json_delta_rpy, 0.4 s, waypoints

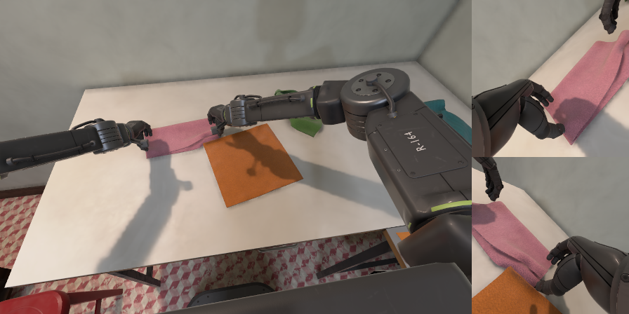R 646 -19 852, 13 16 -98, 92 36 18, 42, tips 12 11 104, 17 65 105, 4 65 105, -11 67 103, -23 67 92. L 622 209 847, 13 -7 -99, -98 13 -14, 44, tips 13 -11 104, 18 -68 105, 3 -67 105, -11 -65 103, -24 -68 93. Base. Head -9 54. Camera 127 -10 1397, 57 -9 -81, -15 -99 0

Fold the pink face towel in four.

{"right": {"position": {"x": -12.4, "y": -39.5, "z": 45.3}, "rotation": {"roll": 0.0, "pitch": 0.1, "yaw": 0.1}, "grip": 0.55, "thumb": {"thumb_x": 0.2, "thumb_y": 0.4, "thumb_z": 0.1}, "index": {"index_x": 0.4, "index_y": 2.6, "index_z": -0.2}, "middle": {"middle_x": 0.0, "middle_y": 3.4, "middle_z": -0.3}, "ring": {"ring_x": 0.1, "ring_y": 1.8, "ring_z": -0.8}, "little": {"little_x": 0.5, "little_y": 2.4, "little_z": -0.5}}, "left": {"position": {"x": 3.3, "y": 14.5, "z": 40.4}, "rotation": {"roll": -0.1, "pitch": 0.1, "yaw": -7.2}, "grip": 0.55, "thumb": {"thumb_x": -0.1, "thumb_y": -0.2, "thumb_z": 0.0}, "index": {"index_x": 0.1, "index_y": -0.2, "index_z": 0.4}, "middle": {"middle_x": 0.1, "middle_y": -1.0, "middle_z": -0.4}, "ring": {"ring_x": 0.1, "ring_y": -3.9, "ring_z": -0.4}, "little": {"little_x": 0.4, "little_y": -1.5, "little_z": -0.2}}}
